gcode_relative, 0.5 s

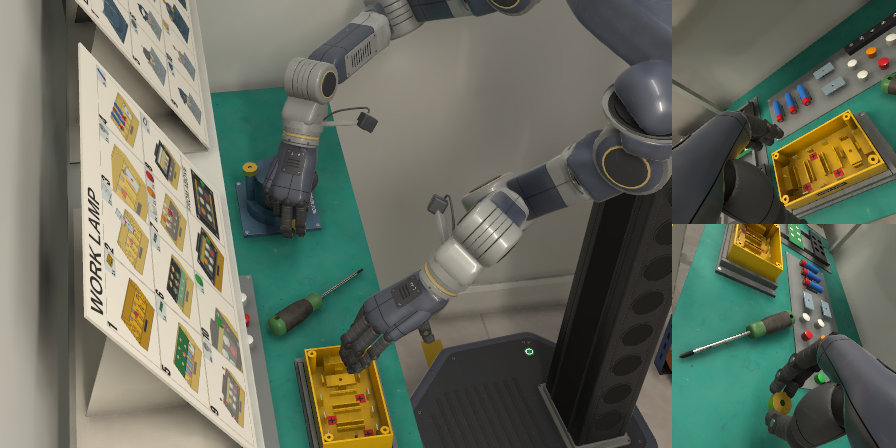R 466 -98 852, 0 0 -100, 50 86 0, 17, tips 15 29 124, 24 60 125, 6 64 125, -10 41 57, -22 41 52. L 426 247 939, 0 0 -100, -100 0 0, 96, tips 15 12 123, 21 -106 124, 4 -106 125, -13 -107 122, -28 -104 102. Base. Camera 794 1168 2146, -21 -68 -70, -96 27 3

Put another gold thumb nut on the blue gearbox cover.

T1 G91 G1 X-4.0 Y-25.4 Z28.1 A-0.1 B0.2 C20.4 S2.2
T1 M100 (thumb) 0.1 1.2 0.0
T1 M100 (ring) -0.4 0.9 -0.8
T1 M100 (little) -0.4 0.9 -0.9
